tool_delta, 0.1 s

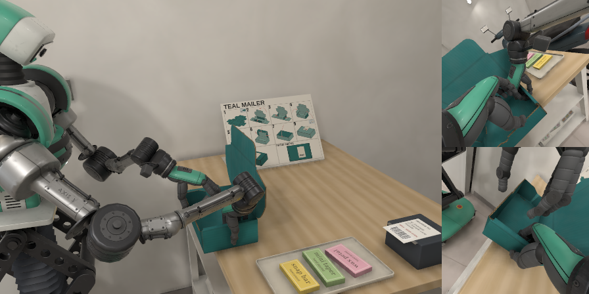R 3 597 858, 2 100 -7, -30 7 95, 4, tips 16 43 122, 22 62 125, 5 62 124, -12 62 121, -28 61 109. L -81 504 879, 21 97 -9, -98 21 -1, 56, tips 15 -14 124, 21 -83 125, 4 -86 125, -12 -87 122, -26 -84 111. Base. Camera 624, -2 35 94, 100 5 0

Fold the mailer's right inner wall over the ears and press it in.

R500500500500500500496t501521489i498486495m500494497r500499499l500499500 L503500500500500500493t500497500i500505500m500505500r500505500l499498498 B500500500
